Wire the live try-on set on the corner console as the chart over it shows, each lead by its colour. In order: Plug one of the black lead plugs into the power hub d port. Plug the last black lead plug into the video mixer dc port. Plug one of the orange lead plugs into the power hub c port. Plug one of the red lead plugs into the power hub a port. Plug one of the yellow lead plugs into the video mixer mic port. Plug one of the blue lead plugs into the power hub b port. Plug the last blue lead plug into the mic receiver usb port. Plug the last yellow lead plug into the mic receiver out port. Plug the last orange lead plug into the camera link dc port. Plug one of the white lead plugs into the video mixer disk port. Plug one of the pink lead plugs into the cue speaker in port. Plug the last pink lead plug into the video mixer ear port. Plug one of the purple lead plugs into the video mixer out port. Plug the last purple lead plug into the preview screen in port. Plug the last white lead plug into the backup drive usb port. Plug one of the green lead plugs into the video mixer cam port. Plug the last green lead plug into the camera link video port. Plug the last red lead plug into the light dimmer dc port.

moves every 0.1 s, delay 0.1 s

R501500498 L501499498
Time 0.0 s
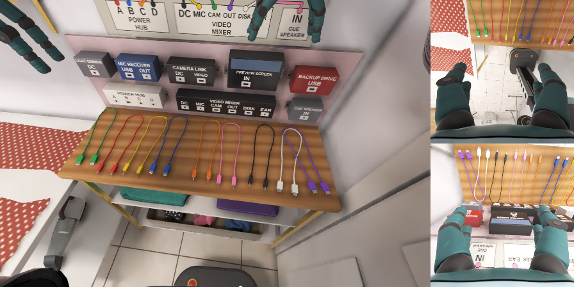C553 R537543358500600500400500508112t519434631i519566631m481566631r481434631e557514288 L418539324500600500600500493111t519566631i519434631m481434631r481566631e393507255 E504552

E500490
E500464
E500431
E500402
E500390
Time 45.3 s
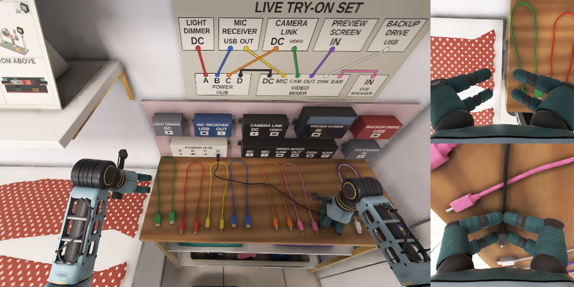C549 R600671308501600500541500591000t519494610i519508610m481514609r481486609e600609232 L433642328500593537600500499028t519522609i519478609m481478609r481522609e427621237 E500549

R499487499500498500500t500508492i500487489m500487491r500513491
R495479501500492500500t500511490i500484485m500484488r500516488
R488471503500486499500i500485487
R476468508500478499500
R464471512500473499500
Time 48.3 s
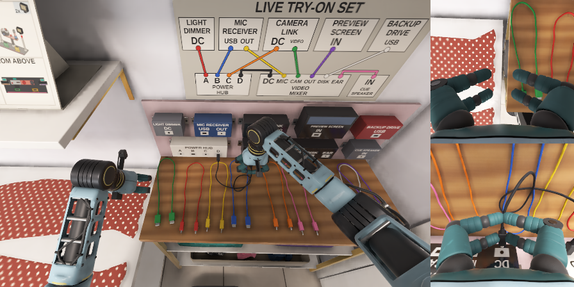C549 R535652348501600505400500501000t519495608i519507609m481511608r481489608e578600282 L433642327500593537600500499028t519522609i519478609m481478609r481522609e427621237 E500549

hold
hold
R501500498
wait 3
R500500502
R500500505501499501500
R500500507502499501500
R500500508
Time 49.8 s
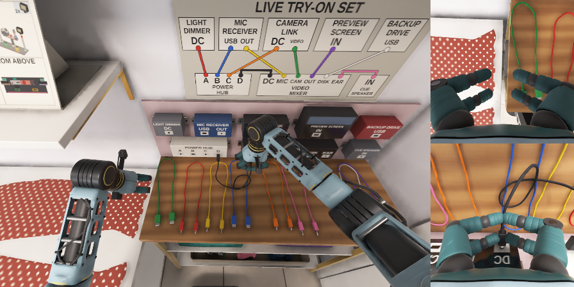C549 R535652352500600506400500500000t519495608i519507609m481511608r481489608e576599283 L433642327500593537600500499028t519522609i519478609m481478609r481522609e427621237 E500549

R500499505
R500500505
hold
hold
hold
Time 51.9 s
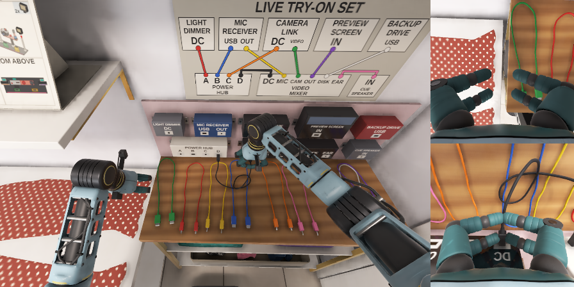C549 R535652354500600507400500500000t519495608i519507608m481511608r481489608e575598284 L433643327500593537600500499028t519522609i519478609m481478609r481522609e427621236 E500549

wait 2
R500499498501500500500t500507494i500488490m500488491r500512491 Lt500499500i500502499m500502499r500498499
R500500499502500500500t500498498i500497496m500496496r500504496 Lt500497498i500506497m500506497r500494497
R500499499t500488500i500509500m500505500r500495500 Lt500499500i500503499m500503499r500497499
R500497499t500486501i500513501m500508501r500492501 Lt500496498i500506497m500506497r500494497
R500491497500500500500t500486502i500515501m500509501r500491501 Lt500500501i500499501m500499501r500501501
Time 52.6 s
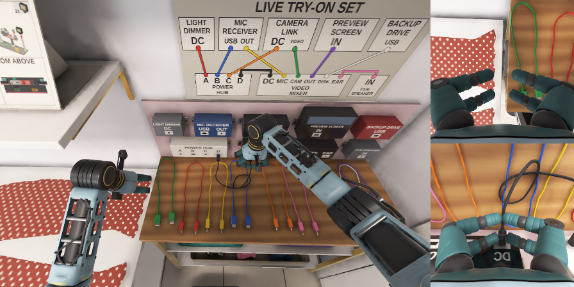C549 R535652354500600508400500500005t519489608i519510608m481514608r481486608e575598284 L433642327500593537600500499022t519520608i519481608m481481608r481519608e427621236 E500549

R501484493499500500500t500493501i500509501m500506501r500494501
R501476480t500498500i500503500r500498500 Li500497502m500497502r500503502
R500471465499501500500m500500501
R499476451499509500500
R498485444499518500500m500499500
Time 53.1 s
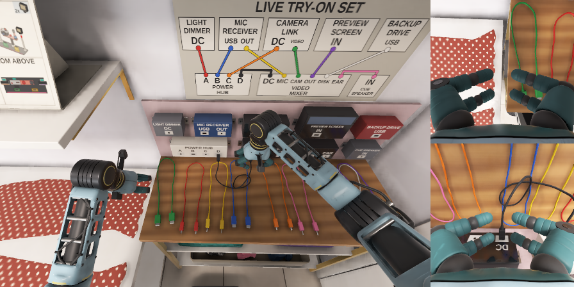C549 R535644347500600508400500501025t519480609i519520609m481521609r481480609e579598282 L433642327500593537600500499023t519520609i519480609m481480609r481520609e427621236 E500549

R497494446501527500500
R496500452504533501500
R496504458505537502500
R497506462506538503500
R500507466507539504500
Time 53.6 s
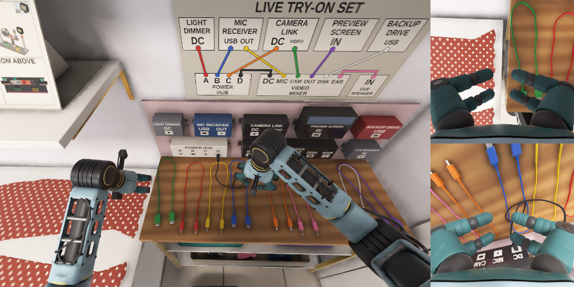C549 R533642328502599512409497541025t519480609i519520609m481520609r481480609e585606270 L433642328500593537600500499023t519520609i519480609m481480609r481520609e427621237 E500549

R504508469507539504500
R509508473505538505500
R512507477502536505500
R510505485500526504500 Le479495501
R506503492 Le459488502
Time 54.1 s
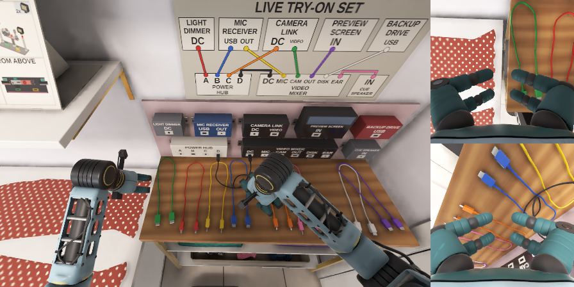C549 R536645316504598518443487581025t519480609i519520609m481520609r481480609e586613256 L433642328500593537600500499023t519520609i519480609m481480609r481520609e427621237 E500549

Le444481504
Le441474507
Le441469509
Le444464512
Le448461515
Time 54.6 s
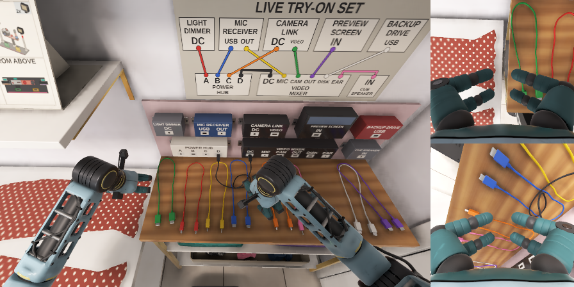C549 R537646315504598517450487586025t519480609i519520609m481520609r481480609e586614254 L434643328500593537600501499023t519520609i519480609m481480609r481520609e407614239 E500549

R501499499501501500500 L502500498e455460516
R507500496503511502500 L513504493499500499500e474475514
R515501492505523505500 L529508487497500499500e496495512
R522501490505533507500 L550512482495500499500e520516514
R527500489503537507500 L567512480493501499500e535526521
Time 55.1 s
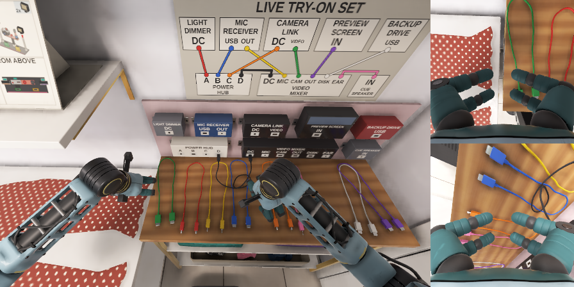C549 R540646314504598520464483592025t519480609i519520609m481520609r481480609e587614251 L439644325500593536600500499023t519520609i519480609m481480609r481520609e393602244 E500549

R528499491501538507500 L577512481492501500500e545527529
R529499492500538508500 L581511484490501500500e553526534
R529498492500538508500 L582508487489501500500e560523535
R530497492500538508500e491506474 L582506488489501499500e565519533
R531496492503538508500 L583504489491501499500e567513529
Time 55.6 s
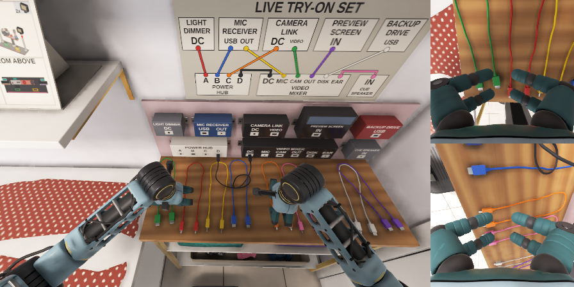C549 R551646311503598519519481596025t519480609i519520609m481520609r481480609e587616239 L470650318500597523600501499023t519520609i519480609m481480609r481520609e411612256 E500549

R532496492505538508500 L583503490494500499500e567507525
R533496491505538508500 L583503491494500500500e569501523
R534496491503538509500 L582503492492501500500e571495521
R535497491502538509500 L582507493489501499500e573488519
R537498491501537509500 L579511493487501499500e569481520
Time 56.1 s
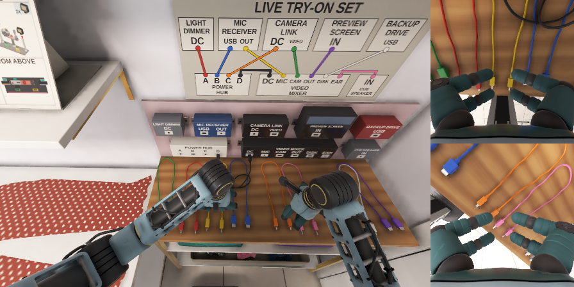C549 R564644308501597523569483571025t519480609i519520609m481520609r481480609e582618227 L504652314499599511600501498023t519520609i519480609m481480609r481520609e439615267 E500549

R538499490500537509500 L561519494489500499500e551480518
R540500489500537509500 L539525495492500499500e530484514
R543504488498537508500 L518522497e512491508
R544508488495535507500 Le502496504
R540512490495530506500
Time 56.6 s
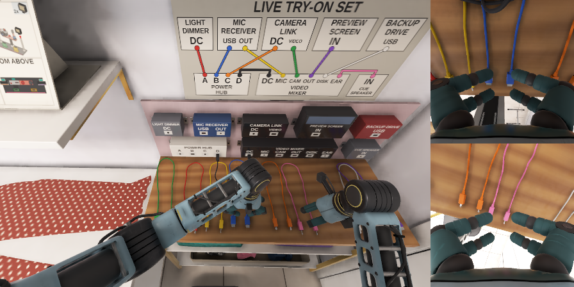C549 R581644303500598522597495525025t519480609i519520609m481520609r481480609e574619221 L524660312498600498600502497023t519520609i519480609m481480609r481520609e459608273 E500549

R534514493497524504500
R522511496499515502500
hold
hold
hold
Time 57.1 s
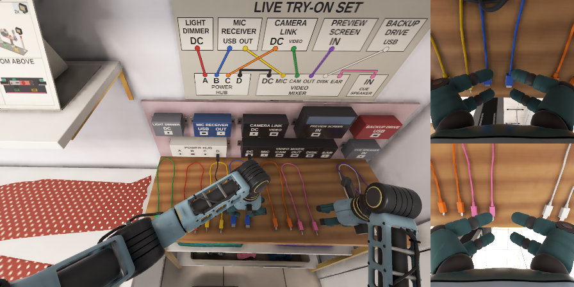C549 R592649301500598518600501499025t519480609i519520609m481520609r481480609e571620222 L524660312499600498600501498023t519520609i519480609m481480609r481520609e459608274 E500549

R499500499
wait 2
R499499499
hold
R498499500 L498500500
R498499500
hold
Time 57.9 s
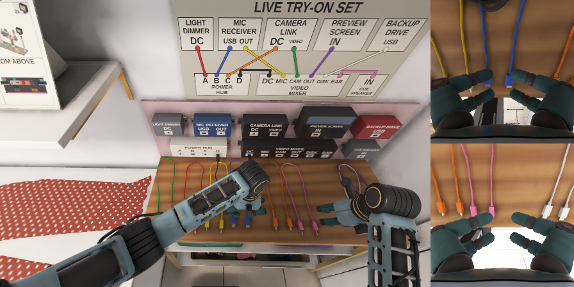C549 R592649301500598518600500499025t519480609i519520609m481520609r481480609e572620222 L524661312500600498600500498023t519520609i519480609m481480609r481520609e459608274 E500549

L499499499
hold
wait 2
Le495496508
Le492493513
hold
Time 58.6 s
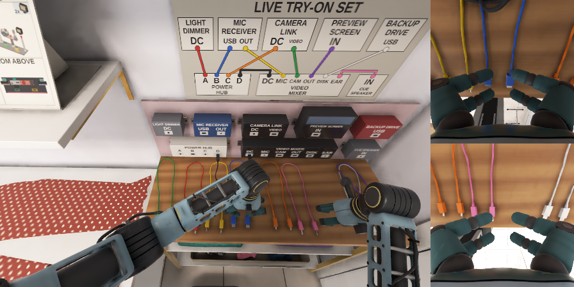C549 R592649301500598518600500499025t519480609i519520609m481520609r481480609e571620222 L524660312499600498600501497023t519520609i519480609m481480609r481520609e459608274 E500549

hold
hold
hold
hold
B500495500
B500484500
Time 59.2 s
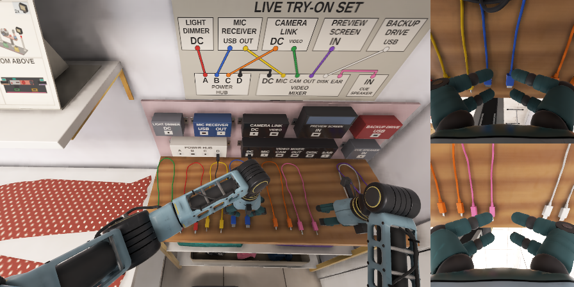C549 R592649301500598518600500499025t519480609i519520609m481520609r481480609e572620222 L524660312499600498600500498023t519520609i519480609m481480609r481520609e457606277 E500549

B500470500
B499459500
B499453500
B500453500
B500459500
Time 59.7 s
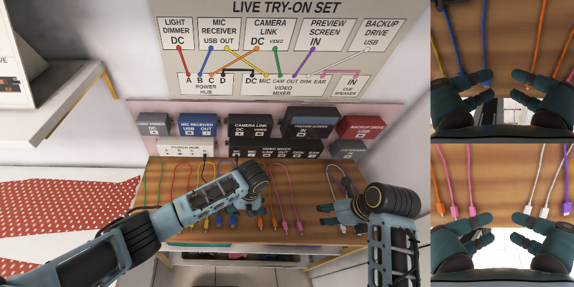C549 R592649301500598518600500499025t519480609i519520609m481520609r481480609e572620222 L525660312500600498600500498023t519520609i519480609m481480609r481520609e457606277 E500549

B500469500
B500483500
hold
hold
hold
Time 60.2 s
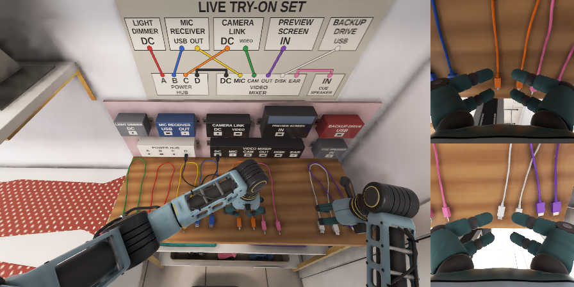C549 R590649301500598518600500499025t519480609i519520609m481520609r481480609e570620222 L523660312499600498600501498023t519520609i519480609m481480609r481520609e455607277 E500549

hold
hold
hold
R499499499500501500500
hold
